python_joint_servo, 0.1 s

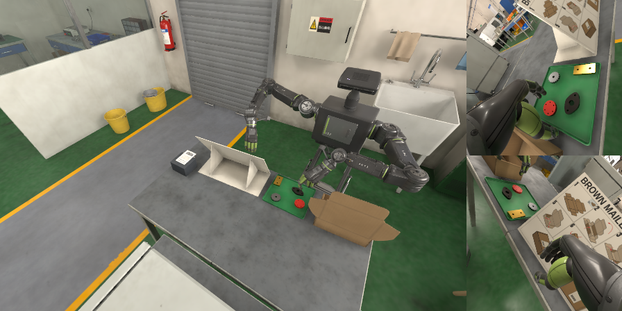R joints 50 104 -56 117 113 -47 -28, 363 -400 910, 0 1 -100, 82 58 1, 29, tips 15 25 124, 20 69 125, 4 69 125, -12 69 122, -28 71 109. L joints 91 31 -89 118 60 -67 53, 439 -1 914, 4 1 -100, -78 63 -2, 75, tips 15 -2 125, 23 -92 126, 6 -92 125, -10 -40 66, -22 -39 60. Torso joints 340. Base. Camera 1238 150 1825, -56 -46 -69, -61 79 -3
right.servo_j([0.870, 1.820, -0.972, 2.042, 1.973, -0.821, -0.486])
right.gripper.move(0.029)
right.move_thumb(0.015, 0.025, 0.124)
right.move_index(0.020, 0.069, 0.125)
right.move_middle(0.004, 0.069, 0.125)
right.move_ring(-0.012, 0.069, 0.122)
right.move_little(-0.028, 0.071, 0.109)
left.servo_j([1.587, 0.542, -1.554, 2.052, 1.055, -1.177, 0.927])
left.gripper.move(0.075)
left.move_thumb(0.015, -0.002, 0.125)
left.move_index(0.023, -0.092, 0.126)
left.move_middle(0.006, -0.092, 0.125)
left.move_ring(-0.010, -0.040, 0.066)
left.move_little(-0.022, -0.039, 0.060)
torso.move(0.340)
base.move(0.000, 0.000, 0.000)

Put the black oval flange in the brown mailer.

right.servo_j([0.870, 1.820, -0.972, 2.042, 1.975, -0.820, -0.487])
right.move_thumb(0.015, 0.024, 0.124)
right.move_ring(-0.012, 0.068, 0.122)
left.servo_j([1.574, 0.378, -1.560, 2.076, 0.925, -1.428, 1.348])
left.move_middle(0.007, -0.092, 0.125)
left.move_little(-0.021, -0.039, 0.060)
